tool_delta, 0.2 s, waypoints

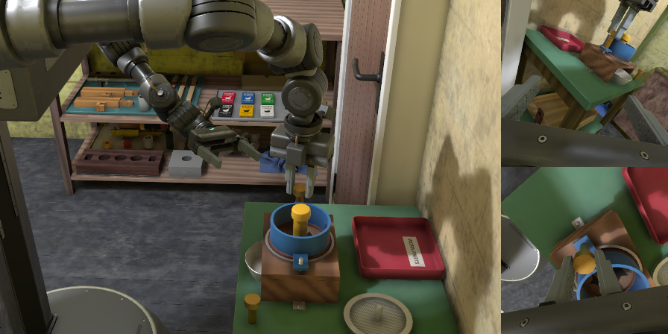R 97 658 989, 0 100 0, 92 0 -39, 27. L -31 732 1224, 63 9 -77, -74 -22 -64, 110. Camera 793, 0 52 85, 100 0 0

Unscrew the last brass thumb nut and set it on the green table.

R501500500500500440473 L500500500
